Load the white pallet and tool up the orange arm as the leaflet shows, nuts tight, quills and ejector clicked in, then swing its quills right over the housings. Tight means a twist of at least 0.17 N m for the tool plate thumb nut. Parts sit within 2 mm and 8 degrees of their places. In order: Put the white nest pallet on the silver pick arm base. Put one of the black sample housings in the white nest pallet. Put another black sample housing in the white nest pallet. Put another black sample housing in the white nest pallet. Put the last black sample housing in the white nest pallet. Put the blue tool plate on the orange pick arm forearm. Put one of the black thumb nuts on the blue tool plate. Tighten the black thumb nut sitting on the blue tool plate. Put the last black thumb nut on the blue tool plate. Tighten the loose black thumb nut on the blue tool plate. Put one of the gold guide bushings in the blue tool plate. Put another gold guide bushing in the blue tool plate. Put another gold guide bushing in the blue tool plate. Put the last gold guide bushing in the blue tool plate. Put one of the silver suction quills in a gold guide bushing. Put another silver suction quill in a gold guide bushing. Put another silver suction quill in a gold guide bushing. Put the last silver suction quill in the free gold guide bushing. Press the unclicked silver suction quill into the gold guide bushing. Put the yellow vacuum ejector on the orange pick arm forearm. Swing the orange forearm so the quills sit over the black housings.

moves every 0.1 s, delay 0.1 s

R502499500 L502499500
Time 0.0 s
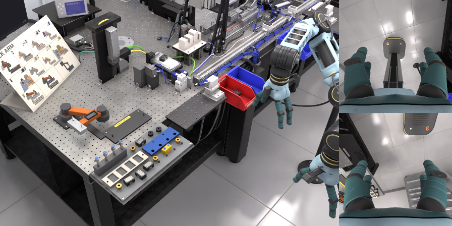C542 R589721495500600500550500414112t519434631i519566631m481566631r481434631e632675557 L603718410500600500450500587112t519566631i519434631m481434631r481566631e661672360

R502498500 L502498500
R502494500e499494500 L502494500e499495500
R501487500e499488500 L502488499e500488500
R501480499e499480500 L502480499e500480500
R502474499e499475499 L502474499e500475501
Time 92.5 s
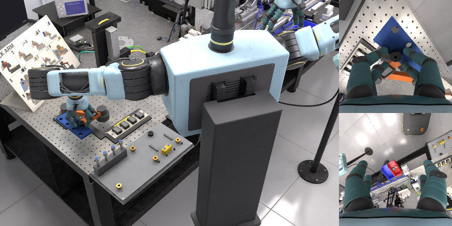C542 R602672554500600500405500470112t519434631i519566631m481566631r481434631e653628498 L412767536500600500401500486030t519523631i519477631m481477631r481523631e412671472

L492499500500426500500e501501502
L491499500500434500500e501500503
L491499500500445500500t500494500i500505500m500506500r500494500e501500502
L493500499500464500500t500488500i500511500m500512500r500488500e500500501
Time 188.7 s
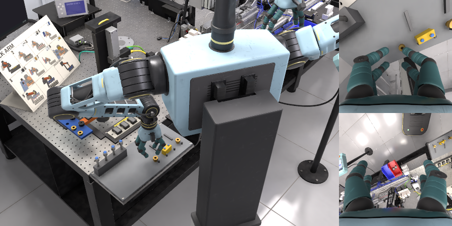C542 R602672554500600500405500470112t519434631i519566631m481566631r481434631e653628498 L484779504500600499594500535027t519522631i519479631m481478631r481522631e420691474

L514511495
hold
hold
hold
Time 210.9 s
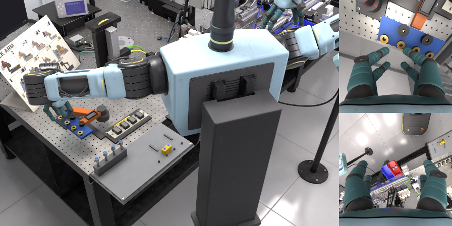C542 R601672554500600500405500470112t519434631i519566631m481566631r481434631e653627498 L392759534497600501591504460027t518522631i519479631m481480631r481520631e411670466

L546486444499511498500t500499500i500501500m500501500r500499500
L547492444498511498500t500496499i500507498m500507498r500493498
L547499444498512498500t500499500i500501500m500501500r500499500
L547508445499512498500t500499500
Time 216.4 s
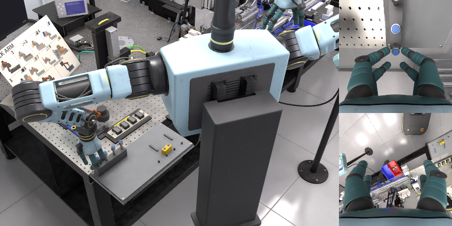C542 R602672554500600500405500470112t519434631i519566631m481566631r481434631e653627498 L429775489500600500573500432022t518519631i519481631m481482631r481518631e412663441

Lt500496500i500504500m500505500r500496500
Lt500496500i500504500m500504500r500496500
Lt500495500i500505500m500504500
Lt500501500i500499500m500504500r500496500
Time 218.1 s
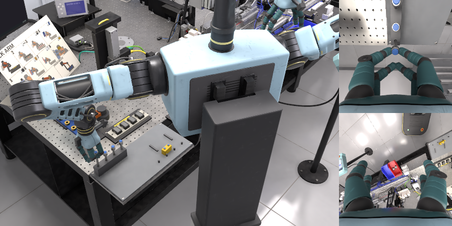C542 R602672554500600500405500470112t519434631i519566631m481566631r481434631e653627498 L429766489500600500573500432009t518512630i519487631m481496628r481506628e413658437

L487446521
L480452533
L472462544
L468472551
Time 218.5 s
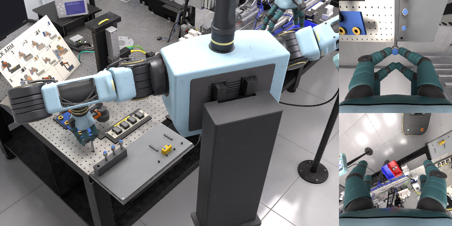C542 R602672554500600500405500470112t519434631i519566631m481566631r481434631e653627498 L425749496500600500573500432009t518512630i519487631m481496628r481506628e416654431

L466487554501500500500
L468499552
L474508542
L482510530
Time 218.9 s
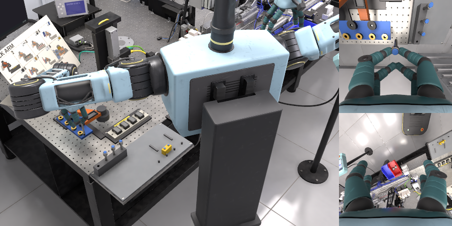C542 R601672554500600500405500470112t519434631i519566631m481566631r481434631e653627498 L414745513501600500573500432009t518512630i519487631m481496628r481506628e412659441

L491507516
L496504506
L499501501
hold
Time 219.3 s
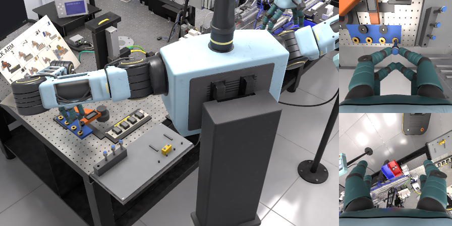C542 R602672554500600500405500470112t519434631i519566631m481566631r481434631e653627498 L410747519500600501573500432009t518512630i519487631m481496628r481506628e411662448

hold
hold
L499500498502500501500
L498501496503500502500
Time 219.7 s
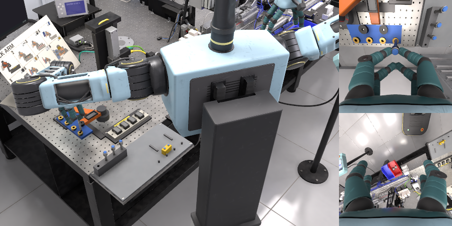C542 R602672554500600500405500470112t519434631i519566631m481566631r481434631e653627498 L410747519500600501573501432009t518512630i519487631m481496628r481506628e411663448

L498502495
L499503496
L500504498
L500504499
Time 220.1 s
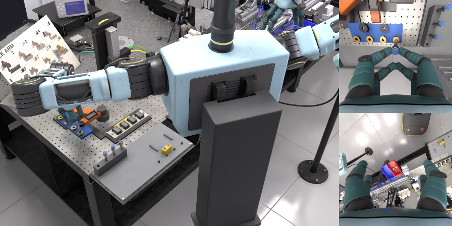C542 R602672554500600500405500470112t519434631i519566631m481566631r481434631e653627498 L410748518498600504573504432009t518512630i519487631m481496628r481506628e411662446

L500505500
L501504500
L501503499
hold
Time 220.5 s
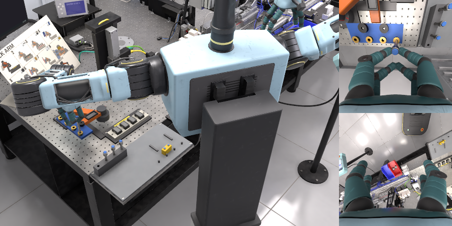C542 R602672554500600500405500470112t519434631i519566631m481566631r481434631e653627498 L410750518498600503573503432009t518512630i519487631m481496628r481506628e411662447

hold
hold
hold
hold
L501506499t500482491i500530483m500521487r500479487
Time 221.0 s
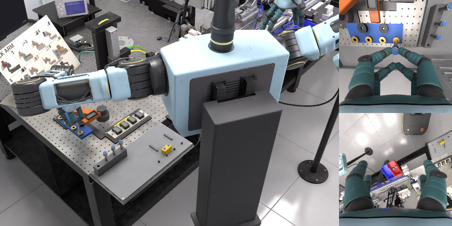C542 R602672554500600500405500470112t519434631i519566631m481566631r481434631e653627498 L410750518498600504573504432009t518512630i519487631m481496628r481506628e411662447

L501514499t500475486i500538473m500529478r500470478
L500523499t500474485i500539472m500530477r500469477
L500529499i500540471
L500531499
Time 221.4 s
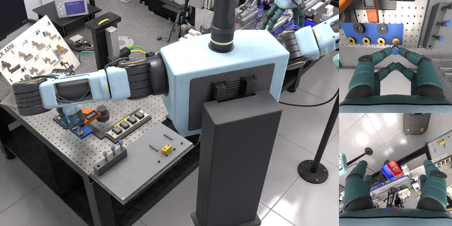C542 R602672554500600500405500470112t519434631i519566631m481566631r481434631e653627498 L410754518498600503573503432008t518512630i519487631m481496628r481506628e411664448

L501529499
L501524499
L501519498
L500514499
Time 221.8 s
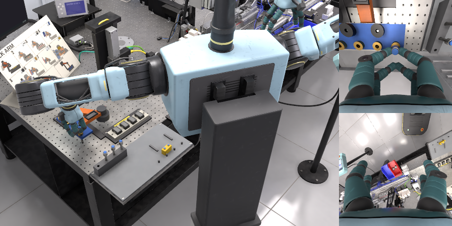C542 R601672554500600500405500470112t519434631i519566631m481566631r481434631e653627498 L410765518499600503573503432008t518512630i519487631m481496628r481506628e411667452

L501511499
L501508499
L501510499
hold
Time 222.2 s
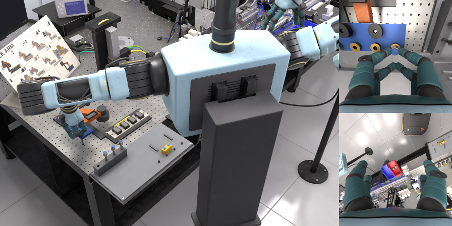C542 R602672554500600500405500470112t519434631i519566631m481566631r481434631e653627498 L410767518498600504573504432008t518511629i519487631m481496628r481506628e411668453

L500508499
L499504499
L499499499
L499497499
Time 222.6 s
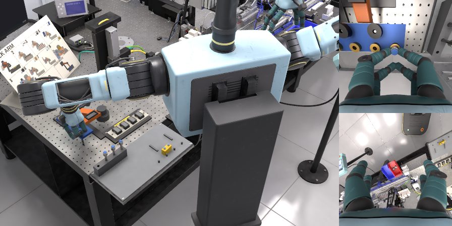C542 R602672554500600500405500470112t519434631i519566631m481566631r481434631e653627498 L410767518499600505573504432008t518511629i519487631m481496628r481506628e411668453

L499496500
L500496499
hold
hold
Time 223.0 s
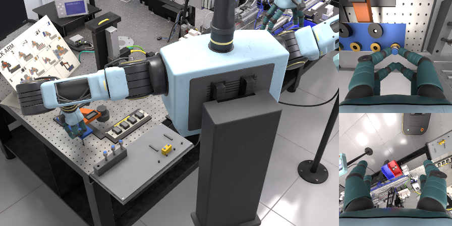C542 R602672554500600500405500470112t519434631i519566631m481566631r481434631e653627498 L410766518499600503573503432008t518511629i519487631m481496628r481506628e411668453

hold
L500499500
hold
L500500500t500486494i500522489m500517490r500483490
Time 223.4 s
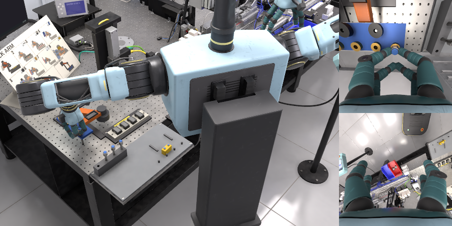C542 R602672554500600500405500470112t519434631i519566631m481566631r481434631e653627498 L410766518498600503573503432008t518511629i519487631m481496628r481506628e411668453

L500502499t500499500i500499500m500501500r500501500
L500503499t500502500i500498500m500498500r500502500
Lt500503500i500497500m500497500r500503500
hold
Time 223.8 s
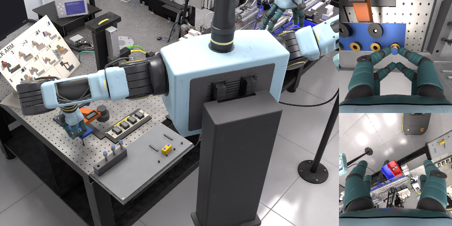C542 R602672554500600500405500470112t519434631i519566631m481566631r481434631e653627498 L410767518498600503573503432013t518513630i519484631m481494628r481508629e411668453

hold
L501495499m500499500
L501488499
L502474498t500502500i500499500m500498500r500501500
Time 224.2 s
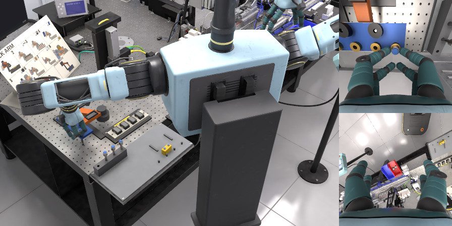C542 R602672554500600500405500470112t519434631i519566631m481566631r481434631e653627498 L410766518498600504573504432016t518515630i519483631m481492628r481510628e411668453

L504458497
L513457489499500499500t500501500m500494501r500504501
L527471477498500499500t500501501i500499500m500493502r500506502
L540493467t500502501m500492502r500507502
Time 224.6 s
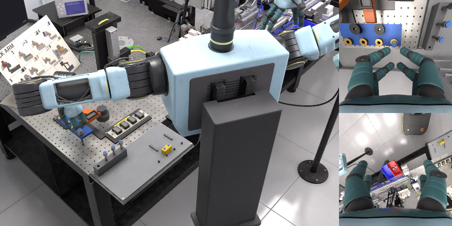C542 R602672554500600500405500470112t519434631i519566631m481566631r481434631e653627498 L412755517499600504573504432018t518517630i519482631m481489629r481512629e411664448

L547514461498500499500
L548528461498500499500m500496501r500504501
L547535462
L542533467498500498500
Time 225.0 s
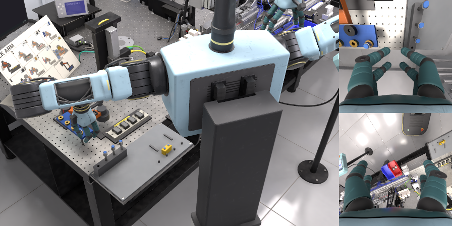C542 R602672554500600500405500470112t519434631i519566631m481566631r481434631e653627498 L426759505499600502573502432021t518518631i519481631m481482630r481518631e412661442

L533526474
L521517482
L511509489
hold
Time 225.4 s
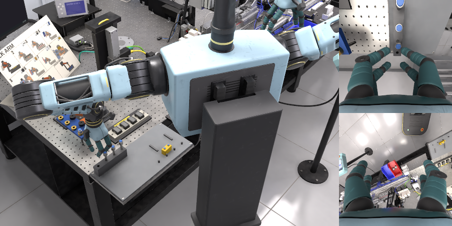C542 R602672554500600500405500470112t519434631i519566631m481566631r481434631e653627498 L436767497500600500573500432021t518518631i519481631m481482631r481518631e412663443

hold
hold
hold
L501508499
L501516499
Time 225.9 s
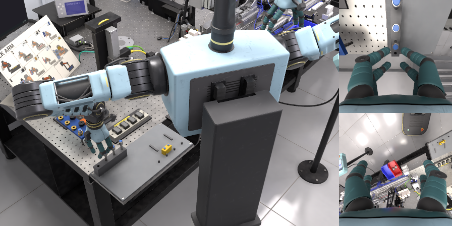C542 R602672554500600500405500470112t519434631i519566631m481566631r481434631e653627498 L436768496500600500573500432021t518518631i519481631m481482631r481518631e412663443

L500521498500501501500
L500519499
L500513499
L501507499500500500500
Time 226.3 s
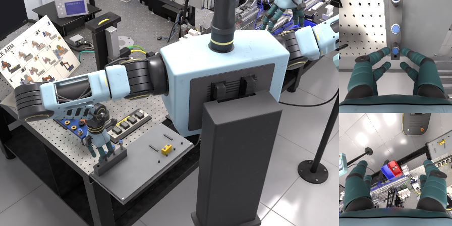C542 R602672554500600500405500470112t519434631i519566631m481566631r481434631e653627498 L436774496500600500573500432021t518518631i519481631m481482631r481518631e412666446

hold
Lt500495500i500505500m500504500r500496500
hold
Lt500495500i500505500m500504500r500496500
